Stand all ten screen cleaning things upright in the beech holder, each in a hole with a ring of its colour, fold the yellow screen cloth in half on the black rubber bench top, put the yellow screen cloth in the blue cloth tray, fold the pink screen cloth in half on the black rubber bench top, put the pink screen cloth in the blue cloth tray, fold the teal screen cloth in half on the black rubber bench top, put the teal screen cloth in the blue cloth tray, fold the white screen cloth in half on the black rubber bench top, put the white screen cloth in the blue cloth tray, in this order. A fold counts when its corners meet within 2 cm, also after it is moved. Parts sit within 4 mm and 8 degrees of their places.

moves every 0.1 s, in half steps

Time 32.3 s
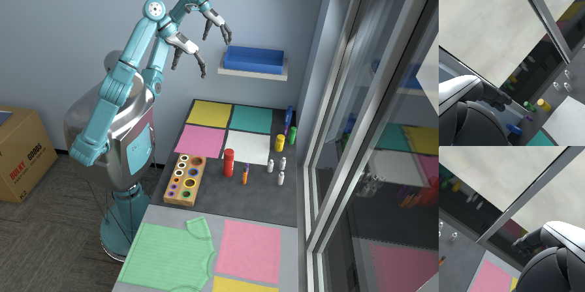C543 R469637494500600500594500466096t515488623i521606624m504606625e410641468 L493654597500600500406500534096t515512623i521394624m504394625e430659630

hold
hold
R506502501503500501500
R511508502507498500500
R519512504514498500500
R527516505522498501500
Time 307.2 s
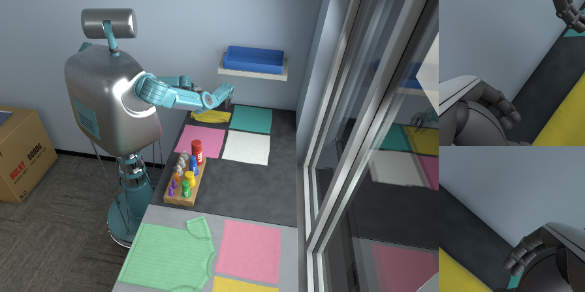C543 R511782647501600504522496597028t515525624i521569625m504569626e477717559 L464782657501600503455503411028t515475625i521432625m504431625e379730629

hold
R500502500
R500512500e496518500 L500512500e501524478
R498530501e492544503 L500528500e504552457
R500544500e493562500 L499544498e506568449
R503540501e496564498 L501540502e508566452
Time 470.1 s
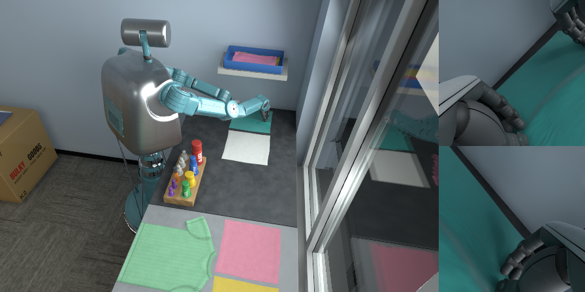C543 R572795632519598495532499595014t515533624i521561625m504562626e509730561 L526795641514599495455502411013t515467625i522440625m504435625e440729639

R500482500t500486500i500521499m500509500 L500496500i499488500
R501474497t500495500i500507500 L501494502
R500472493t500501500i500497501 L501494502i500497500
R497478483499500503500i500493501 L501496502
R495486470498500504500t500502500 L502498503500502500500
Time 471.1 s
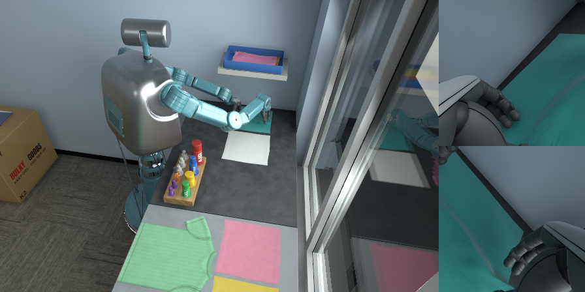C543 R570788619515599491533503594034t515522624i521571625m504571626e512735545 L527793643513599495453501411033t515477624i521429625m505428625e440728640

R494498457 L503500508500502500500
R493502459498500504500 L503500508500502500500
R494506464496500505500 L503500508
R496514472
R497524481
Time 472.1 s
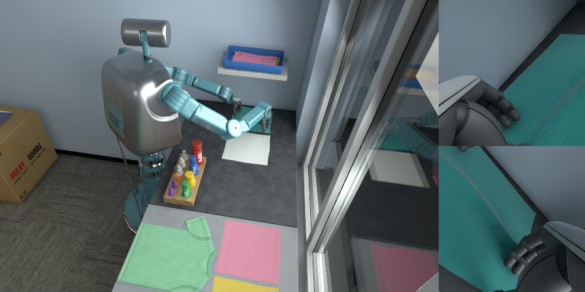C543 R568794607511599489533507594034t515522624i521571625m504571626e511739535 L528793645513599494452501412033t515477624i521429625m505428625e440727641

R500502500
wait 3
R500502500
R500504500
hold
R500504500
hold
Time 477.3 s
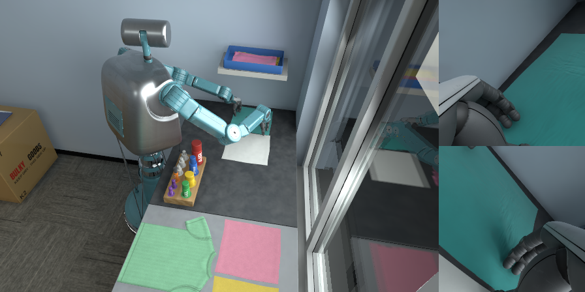C543 R567795601511599489533506594032t515522624i521568625m504571626e510741528 L528793645513599494452501412033t515477624i521429625m505428625e440727641

Ri499499500
hold
R499502498i499500500
Ri500501500
R501502497
Ri500502501
hold
Ri500502501
hold
R500500500i500503500
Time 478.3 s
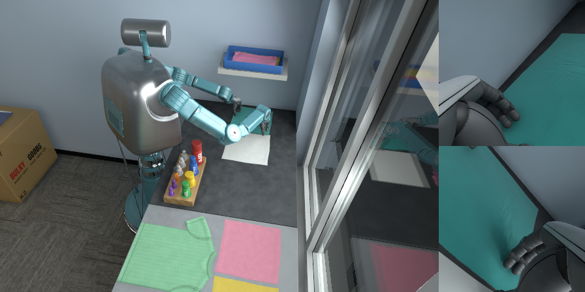C543 R567795600511599489533507594033t515522624i521569625m504571626e510740528 L528793645513599494453501412033t515477624i521429625m505428625e440727641

R500498500
R501496502i500503500
R501488502i500502500
R502480503i501500500
R503478512i500499500
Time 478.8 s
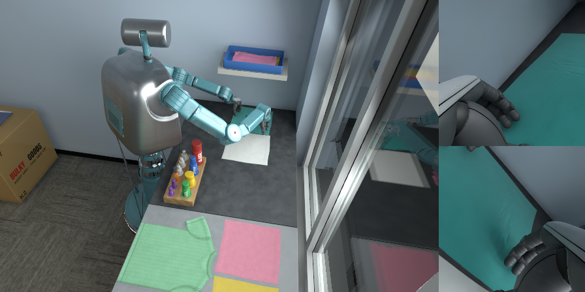C543 R567793601511599489533507594035t515522624i521572625m504571626e511740527 L528793645513599494452501412033t515477624i521429625m505428625e440727641

R505482523502500499500
R506490536503500498500
R507496545503500498500
R508498550502500496500
R508500550504500495500
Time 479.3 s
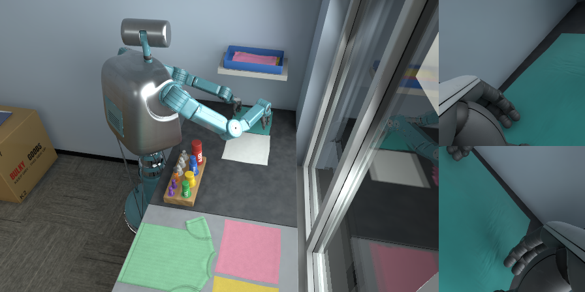C543 R568790610512599491533505594034t515522624i521571625m504571626e511738536 L528793645513599494453501412033t515477624i521429625m505428625e440727641

R509500548
R509500548503502498500
R508498550504502495500
R507500548504500495500
R509502544
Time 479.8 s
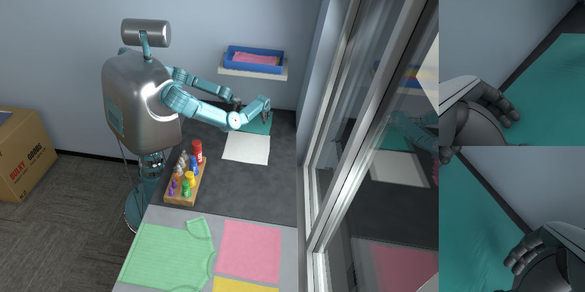C543 R570790622515599494534501594034t515522624i521571625m504571626e511735548 L528793645513599494453501412033t515477624i521429625m505428625e440727641

R508506540503500498500
R507510533
R505514523
R502512515
R501510509
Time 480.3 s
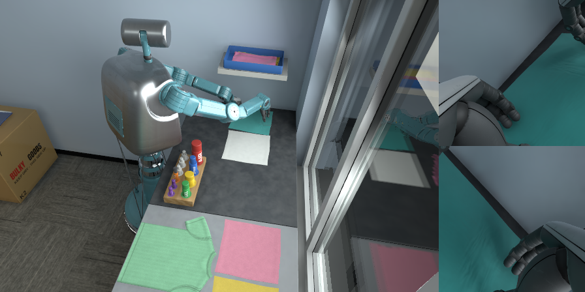C543 R571793631516599495534499594034t515522624i521571625m504571626e509731559 L528793645513599494453501412033t515477624i521429625m505428625e440727641

hold
hold
hold
L500502500
R500506500 L500504500
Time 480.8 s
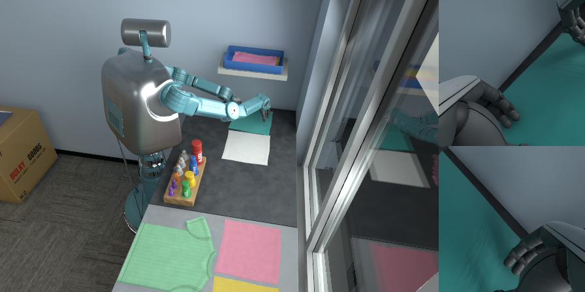C543 R572793631516599496534499594034t515522624i521571625m504571626e509730560 L528793645513599494453501412033t515477624i521429625m505428625e440727641

R499510498497500499500 L501508497498502501500
R499510498 L500512496
R499512498 L501512494
R499512498498500501500 L501512494
R499512498 L501512494498500501500
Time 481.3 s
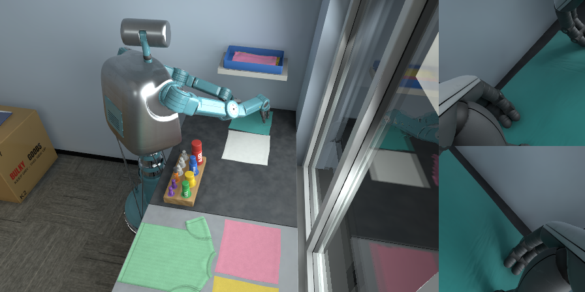C543 R571795631517598494534500594034t515522624i521571625m504571626e509729562 L528795644512599494452501412033t515477624i521429625m504428624e440728638

R499514498 Lm499500501
R499512498 L501508494
R498510497 Lm500501502
Ri501502501 L500508496t501501501
R498508497 L500506496
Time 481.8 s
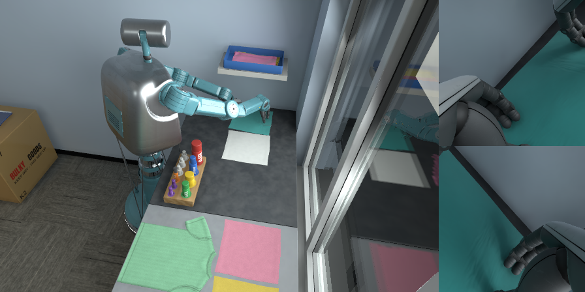C543 R571795631517598495534499594034t515522624i521570625m504571626e509729562 L528795644512599494452501412034t515478624i521429625m504428625e441727638

L500506496496502500500
Lm500502501
Ri501502500
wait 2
L498506494
R497508495 L499506491m501502501
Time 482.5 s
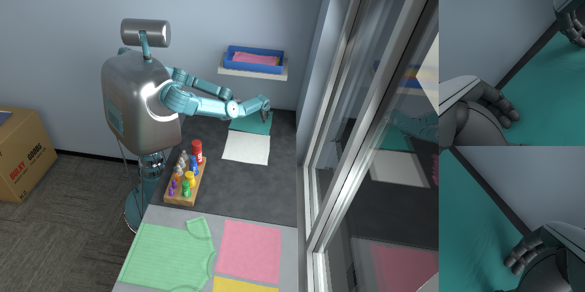C543 R571795631517598494534500594034t515522624i521571625m504571626e509729562 L528795644512599493451500413034t515478625i521429625m503428626e440728639

R495508492i501502501 L498506489498500501500m501503500
R495508492 L499506487
R496510490 L499506487m501504499
R496510490497500502500i500499500 L498506489
R495510489i500498500 L498506489
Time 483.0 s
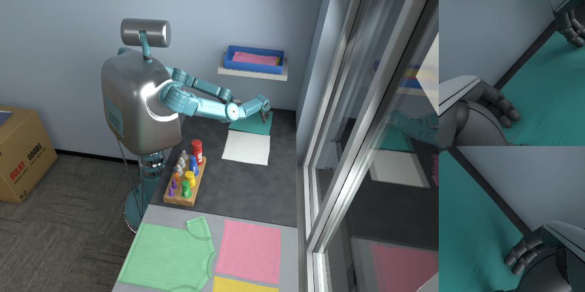C543 R571795630517598495534499594036t515522624i522575626m504571626e509731559 L528795642512599494451500413035t515478625i521429625m504428626e440728638

R495510489i500497500 L498506489m500504499
R494510487i500495499 L498506489
R496510486i500493499 L498506489
R496510486i500492499 L498504489
R497510488i500492499 L497504488
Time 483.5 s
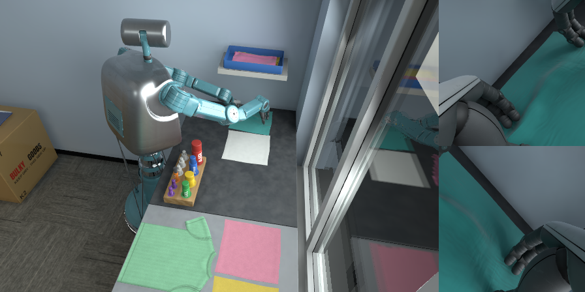C543 R570795628517598494534500594036t515522624i521575626m504571626e509733556 L527795640512599493451500413034t515478625i521429625m505429625e440728638

R497510488 L498506489
R497510488i500493499 L496506490
R497510488i500493499 L496506490
Lm499503499
hold
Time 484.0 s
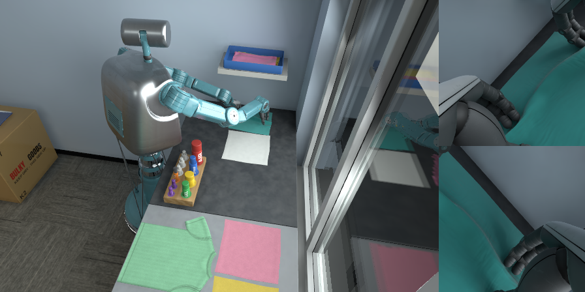C543 R570795627517598494534500594034t515522624i521571626m504571626e509735554 L527795639512599494451500413034t516478625i521429625m505429625e440729638

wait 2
Ri500495499 Lt500500499m500502500
hold
R498510489 L498506494
R497510488i500495499 L497506492m500501501
R498510485 L496506490
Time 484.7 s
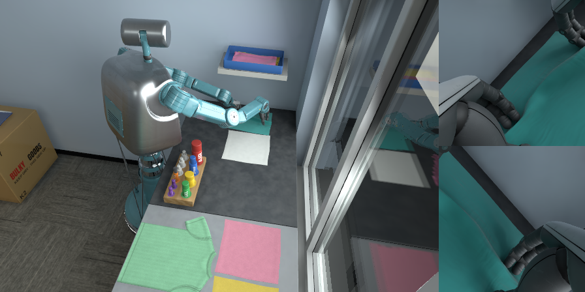C543 R570795626517598494534500594034t515522624i521570625m504571626e509735553 L527795638512599494451500413033t515478624i521429625m504429625e440729638

R498510485i500496499 L498506489
R498508485 L498506489
R497508488 L498506489t500500501m501503500
R497508488i500498500 L498506489
R497508488 L496506490
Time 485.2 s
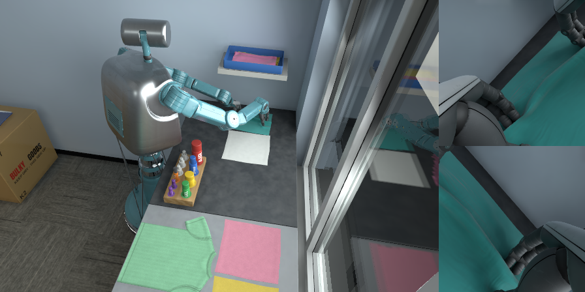C543 R569795624517598494534500594033t515522624i521570625m504571626e509737550 L526795637512599494451500413034t515478625i521429625m504427626e440729638

R497510488 L498506489m500504499
R497510488i500498500 L497506492m500504499
hold
hold
R500510493
Lm500504500
Ri499495499
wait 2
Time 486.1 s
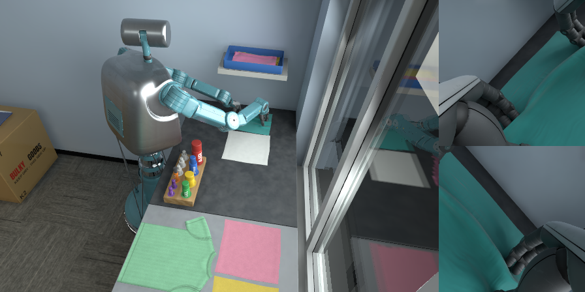C543 R569795623516598494534500594034t515522624i521572625m504571626e509737549 L526795636512599493451500413034t515478625i521429625m504429626e440729638

R500508496497500499500
R501508497 L499504498
R503506501 L500504500500500500500m500503499e502494503
R503504501500500500500i501496500 L500502500e503492505
R501504502 L501500502502500499500e502494506
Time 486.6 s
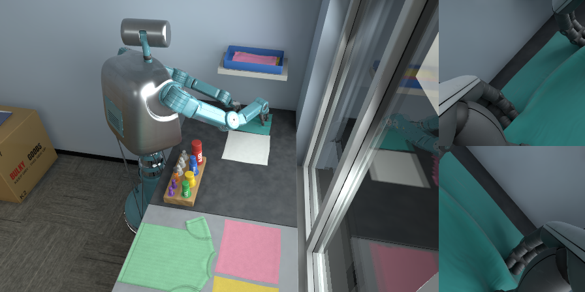C543 R569795624517598495534499594033t515522624i521569625m504571626e509737549 L526795636512599494451501413033t515478625i521429625m504430625e440728638

R501502502
Ri500499500 Lm499500500
Ri500501500 Lm500498501
Ri500502500 Lm500497501
hold
Ri500503500
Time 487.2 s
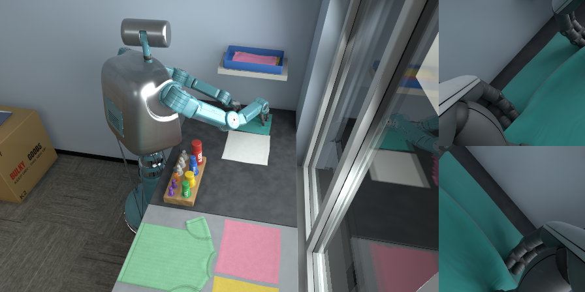C543 R569795624517598494534499594032t515522624i521568625m504571626e509737549 L526795636513599494451501413034t515478625i521429625m504429626e440728639

hold
R501502502i500504501
hold
Ri501504501
Ri501505501
hold
R498500501502500499500
R498498501i500506501
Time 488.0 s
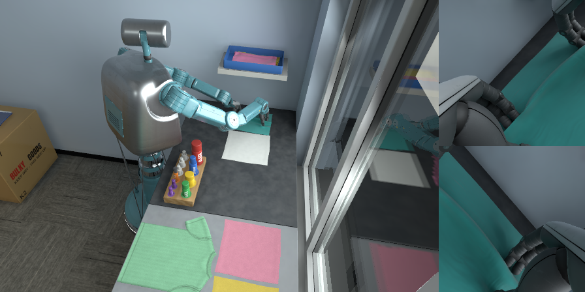C543 R569795624517598495534499594034t515522624i522572626m504571626e509737549 L526795636513599494451501413034t515478625i521429625m504429626e440728639

hold
Ri500501500
Ri500498500
Ri500497500
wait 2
Rt500505500i500493500m500494500 Lt500493500i500505500m500506500
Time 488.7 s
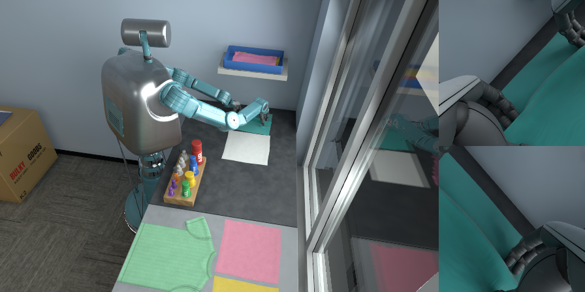C543 R569795624517598495534499594034t515522624i521572626m504571626e509737549 L526795636513599494451501413033t515478625i521429626m504429626e440728639

hold
Rt500505500i500492500m500494500 Li500506500
Rt500505500i500492499m500494499 Lt500494500i500506500m500506500
Rt500504500i500492499m500494500 Lt500495500i500506500m500506500
Rt500504500i500493500m500495500 Lt500494500i500506500m500506500
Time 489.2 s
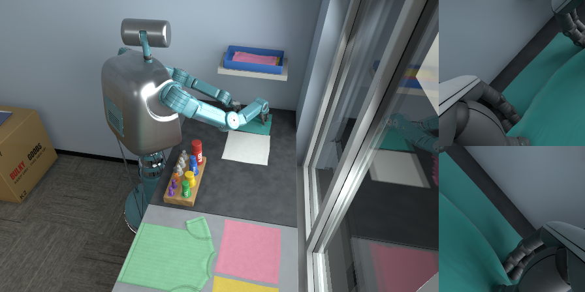C543 R569795624517598495534499594017t515529624i521561625m504562625e509737549 L526795637513599494451501413017t516469625i521437626m504436626e440728639

Rt500504500i500495500m500495500 Lt500494499i500506499m500507499
Rt500505500i500495500m500494500 Lt499494499i500506499m500507499
Rt500505500i500493500 Lt499495500i500505500m500506500
Rt500505500m500495500 Li500504500m500505500
Rt500505500i500493499m500494500 Lt500496500i500504500m500505500
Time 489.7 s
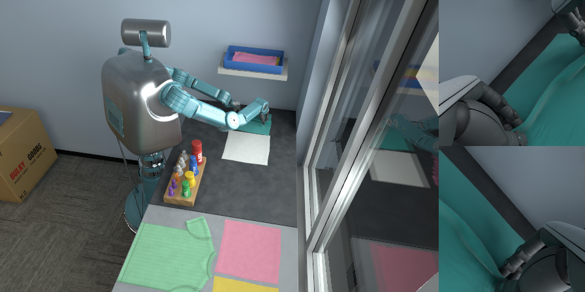C543 R569795624517598495534499594003t515535625i522553626m504555626e509737549 L526795637513599494451501413002t515461625i521445625m504444626e440728639

Rt500505500i499494498m500494500 Lt500495500i500505500m500506499
Rt500506500m500494500 Lt500493499i500505500m500506499
Rt500504499i499498499m500497499 Li500506499m500507499
Rt501513496i499491497m500495497 Lt501494498m500503498
Rt502523491i498483493m501491495 Lt502483493i499512495m501507496
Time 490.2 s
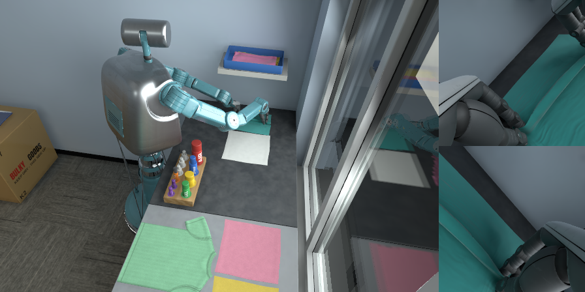C543 R569795624517598495534499594000t515537625i521551626m504550626e509737549 L526795637513599494451501413000t515461626i522447626m504448626e440728639

Rt503531486i497478490m501489494 Lt503472488i498518492m501509494
Rt503531486m501489494 Lt503468485i497521490m501511494
hold
L499500503t505469486
Rt503531486
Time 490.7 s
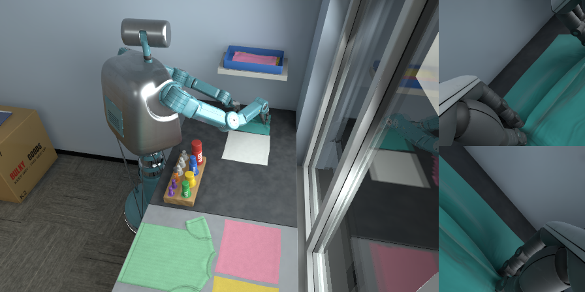C543 R569795624517598495534499594000t516537625i522550625m503547625e509737549 L526795636513599494451501413000t515460625i521447626m505449625e440728639

hold
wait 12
R502500499 L499500498
R499498498 L499496498
R498492497503500501500 L496492498502500499500
R497488495 L496488498
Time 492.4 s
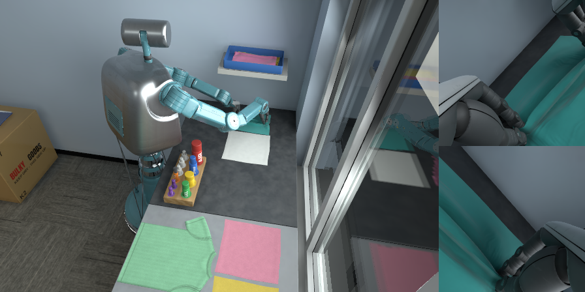C543 R569794624517598496534498594000t516537625i522550625m503547624e509738548 L526793636513599495451502413000t515460625i522447626m505449626e440728640

R495482492504500500500 L492484495503502498500
R492478491504500500500 L491478494503502498500
R491474489506502501500 L490474492503502498500
R489470490506500501500 L490470492503502498500
R487468487506500498500 L486468490505502497500
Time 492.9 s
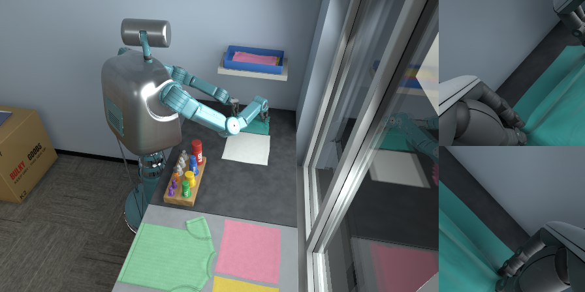C543 R567787621517599500534494594000t516537625i522550625m503547624e509740541 L524787634515599498450506414000t515460625i522447626m505449626e438728644

R486466485506500498500 L485468488507504496500
R484468482506502498500 L484468486507504496500
R482468483508502497500 L483468485505504497500
R482470483508500497500 L482468483505506497500
R482470483506500498500 L482470483507506496500
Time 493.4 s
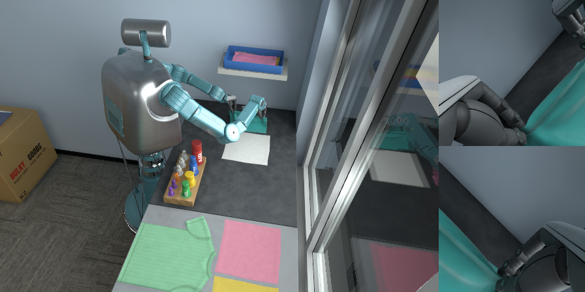C543 R562779617519598507535487593000t516537625i522550625m503547624e509742531 L520778630519598503447513416000t514460625i522447626m505449626e437728649

R482470483506500498500 L481470486507506496500e498490515
R482468483508502497500 L481470486507504496500e500488514
R482470483508502497500 L481468486507504496500
R482470483508500497500 L482470483505506497500
R482470483505500497500 L483470485505506497500
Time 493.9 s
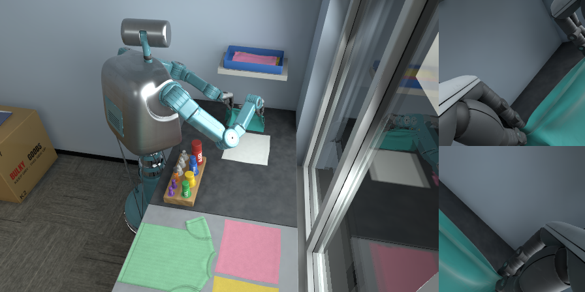C543 R558770613522597513535480591000t516537625i522550625m503546624e507743523 L515770626523597507443520420000t514460625i522448626m505449626e436725653

R482472483505500497500 L483472485505504497500
R486476485506502498500 L484476486505504497500
R487482487506500498500 L488480489505504497500
R491484489 L490486492
R493488493502500499500 L491490494503502498500
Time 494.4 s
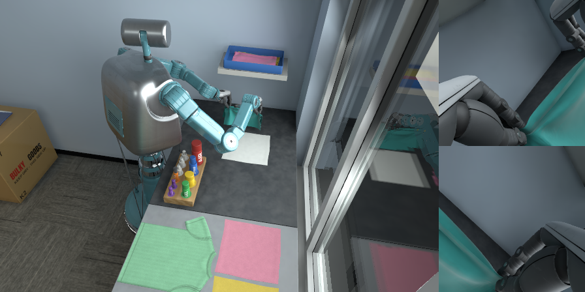C543 R554765609524596517535475590000t516537625i522550625m503546624e506743516 L512765623526596511442525423000t514460625i522448626m505449626e436724654

R495492496502500499500 L494492494
R496496498 L495496496
hold
R499500498
hold
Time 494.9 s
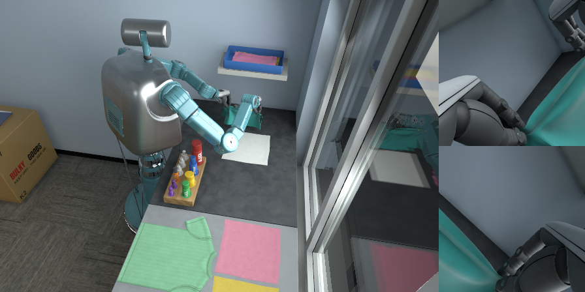C543 R553764609524595518535475590000t516537625i522550625m503546624e506743515 L511764623527596511441526423000t514460625i522448626m505449626e436724654

hold
hold
hold
hold
hold
